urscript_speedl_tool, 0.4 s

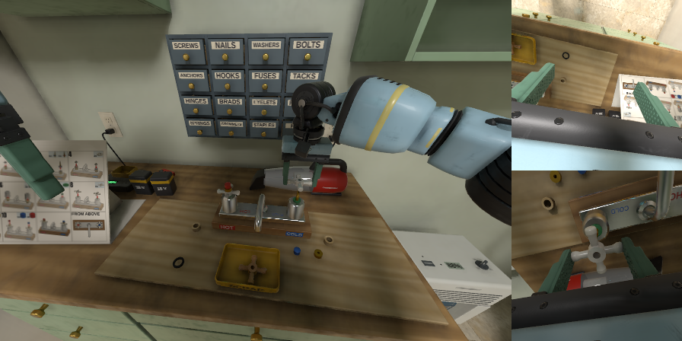R 121 276 381, 0 100 0, -99 0 13, 67. L -315 130 173, 0 100 0, -99 0 12, 110. Base. Head 7 32. Camera 453, 0 54 84, 100 0 0

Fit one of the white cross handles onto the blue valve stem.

speedl(in_tool([0.022, 0.001, 0.067, 0.00, 0.00, 0.00]), a=5) # right
rq_move(118) # right
speedl(in_tool([0.000, 0.000, 0.000, 0.00, 0.00, 0.00]), a=5) # left
rq_move(0) # left
set_base([0.000, 0.000, 0.000])
set_head([0.00, 0.00])
